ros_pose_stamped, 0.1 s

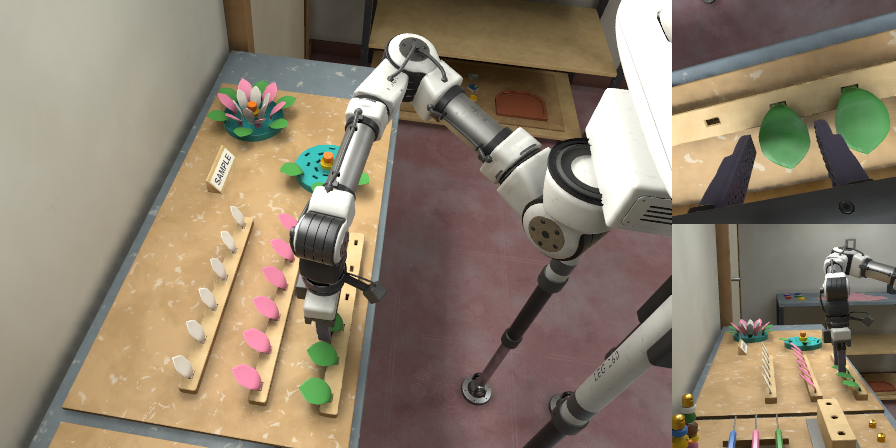R 590 131 851, -7 -1 -100, 1 100 -1, 54. Base. Camera 534 580 1652, 7 -63 -77, -99 -16 4
pose: {position: {x: 0.5896, y: 0.1314, z: 0.8511}, orientation: {x: -0.003, y: -0.999, z: 0.005, w: 0.033}}
gripper: {position: 0.0542}
base: {forward: 0.0000, left: 0.0000, turn_left: 0.000}

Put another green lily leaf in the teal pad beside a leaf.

pose: {position: {x: 0.5896, y: 0.1316, z: 0.8502}, orientation: {x: -0.003, y: -0.999, z: 0.005, w: 0.033}}
gripper: {position: 0.0392}
